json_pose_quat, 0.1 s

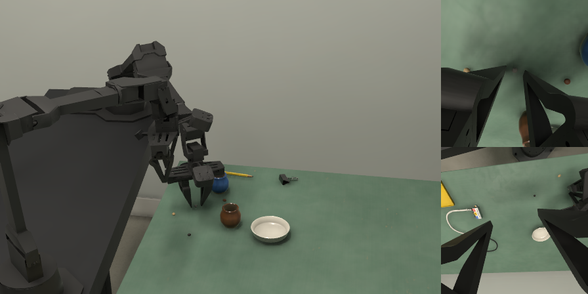R 323 -239 230, 6 -3 -100, -7 100 -3, 66. L 357 -40 15, 3 -7 -100, 92 39 0, 26. Camera 605 -1642 1071, -10 87 -48, 99 10 -2
{"right": {"position": [0.323, -0.239, 0.230], "rotation": [0.030, -0.037, 0.999, -0.015], "gripper": 0.066}, "left": {"position": [0.357, -0.040, 0.015], "rotation": [0.031, 0.553, 0.832, -0.023], "gripper": 0.026}}

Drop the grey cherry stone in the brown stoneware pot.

{"right": {"position": [0.323, -0.238, 0.229], "rotation": [0.030, -0.036, 0.999, -0.016]}, "left": {"gripper": 0.001}}
